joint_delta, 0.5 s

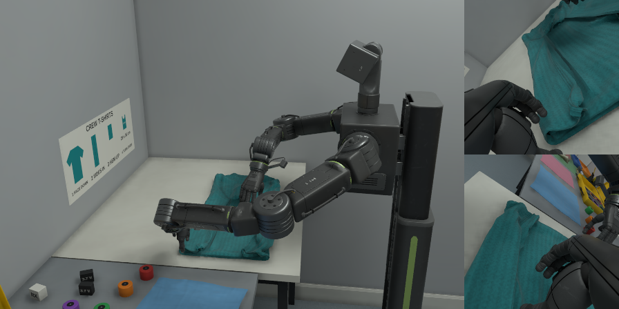R joints 73 25 -85 115 66 -60 15, 397 69 85, -1 -3 -100, 25 97 -3, 42, tips 13 12 104, 18 66 105, 3 66 105, -10 67 102, -23 69 92. L joints 64 50 -66 61 117 -74 -80, 573 300 49, 2 -12 -99, -18 98 -12, 42, tips 12 -12 104, 18 -67 105, 3 -67 105, -10 -67 102, -23 -68 92. Torso joints 653. Base. Camera 105 1427 775, 25 -91 -34, -97 -25 -3

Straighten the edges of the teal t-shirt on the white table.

R507288473358499495488501t500500500i500500500m500500500l500500500 L501496498505495502504501t500500500i500500500m500500500r500500500l500500500 B500500500
